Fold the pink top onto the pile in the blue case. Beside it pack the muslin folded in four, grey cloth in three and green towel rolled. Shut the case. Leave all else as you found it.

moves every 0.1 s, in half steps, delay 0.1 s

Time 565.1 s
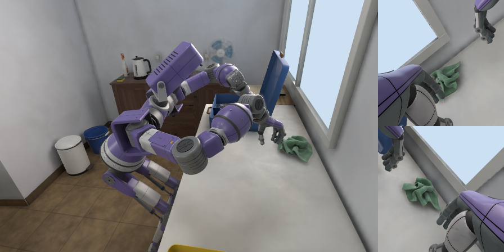C529 R577629439501600501595498530038t515520625i521573626m504573625r487574622e496601390 L574628489500600500403500523037t515479624i521427626m504427625r487426621e530590567

R581522510e545508552 L553524512500470500500e511504478
R582522511501504496500e545508558 L553522512501470498500e510500476
R581524510501504496500 L553522512501470498500
R566518510 L543516509501476498500
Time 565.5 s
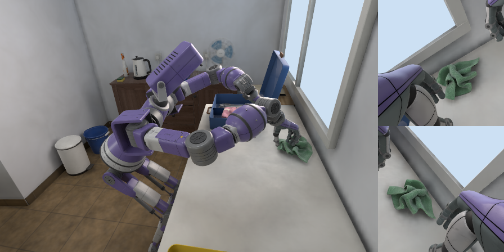C529 R594633442503600501596497528038t515520625i521573626m504573625r487574622e506603402 L585633492500600500400500502037t515479624i521427626m504427625r487426621e532591562

R550514507499502496500 L534514506500482500500
R526506504 L518508503498490499500
hold
hold
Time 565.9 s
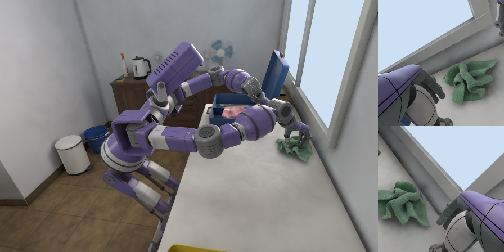C529 R602636443504600501596495527038t515520625i521573626m504573625r487574622e509603408 L591636493499600500400499490037t515479624i521427626m504427625r487426621e533592559

R500500500
R502500501t500498500i500502500m500502500r500501500
R508502507500504500500t500493500i500507500m500507500r500507500 L504500499502502501500
R514502515499510502500t500488500i500512500m500512500r500512500 L511502499506506502500
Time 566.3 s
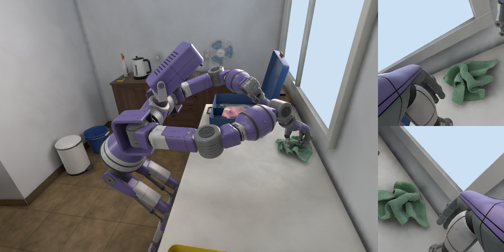C529 R603636443505600501596495527039t515520625i521574626m504574625r487574622e509603408 L591636493500600500400500490037t515479624i521427626m504427625r487426621e533592559

R521506521499516504500t500486500i500513500m500513500r500514500 L517508499508508502500
R524512524496518505500 L519512500507510504500
R524518524496520505500 L519518500505510504500
R522520524497520503500 L517522499505510504500
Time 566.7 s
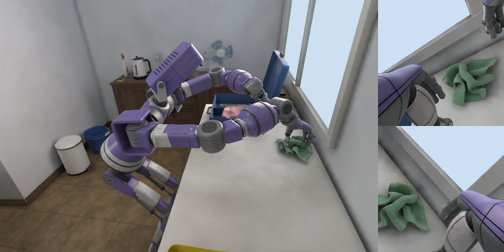C529 R607638447502600499599498516069t515505625i521588626m504588625r487589622e514602419 L594637493497600505400497496037t515479624i521427626m504427625r487426621e534593557

R519526519497520503500 L515528498507512504500
R518530516496520505500 L513530498507512504500
R515534513496520505500 L513532500508510502500
R510536514497520503500 L511534499508510502500
